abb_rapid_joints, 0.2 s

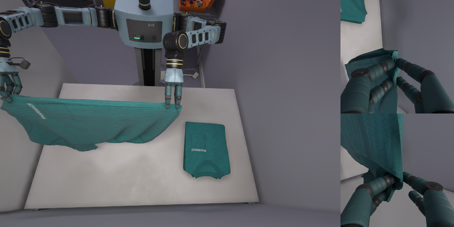R joints 125 55 -98 62 92 -67 7, 662 -438 519, 77 1 -64, 64 0 77, 0, tips 19 -5 129, 19 12 132, -19 28 131, -19 -28 131. L joints 121 28 -92 75 -103 75 49, 664 136 509, 76 0 -65, 65 0 76, 0, tips 19 4 131, 19 -11 131, -19 -12 131, -19 4 132. Torso joints 730. Base. Camera 963 75 1056, -43 9 -90, 1 100 9
T_ROB_R: MoveAbsJ [125.1,55.3,-98.4,62.2,92.4,-67.2,6.8], vmax, fine, tool0;
T_ROB_R: g_MoveTo 0.4;
T_ROB_R: Set_thumb [18.9,-4.5,128.8];
T_ROB_R: Set_index [18.6,12.1,131.8];
T_ROB_R: Set_middle [-18.6,28.3,131.0];
T_ROB_R: Set_ring [-18.6,-28.2,130.9];
T_ROB_L: MoveAbsJ [120.8,27.9,-92.4,74.7,-103.2,75.1,49.0], vmax, fine, tool0;
T_ROB_L: g_MoveTo 0.0;
T_ROB_L: Set_thumb [19.0,4.5,131.3];
T_ROB_L: Set_index [18.6,-11.2,130.8];
T_ROB_L: Set_middle [-18.6,-12.5,131.1];
T_ROB_L: Set_ring [-18.6,4.1,132.3];
Set_torso [730.5];
Set_base [0.0,0.0,0.0];

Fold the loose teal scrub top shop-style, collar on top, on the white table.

T_ROB_R: MoveAbsJ [124.4,58.1,-100.3,66.5,93.0,-69.5,8.2], vmax, fine, tool0;
T_ROB_R: g_MoveTo 0.0;
T_ROB_R: Set_thumb [18.6,4.5,124.0];
T_ROB_R: Set_index [18.6,-1.8,125.9];
T_ROB_R: Set_middle [-18.6,28.1,131.6];
T_ROB_R: Set_ring [-18.6,-27.9,131.0];
T_ROB_L: MoveAbsJ [117.7,28.5,-93.5,76.1,-103.0,74.5,49.8], vmax, fine, tool0;
T_ROB_L: Set_thumb [18.7,-24.3,111.0];
T_ROB_L: Set_index [18.6,28.9,100.2];
T_ROB_L: Set_middle [-18.6,28.7,101.2];
T_ROB_L: Set_ring [-18.6,-37.3,96.5];
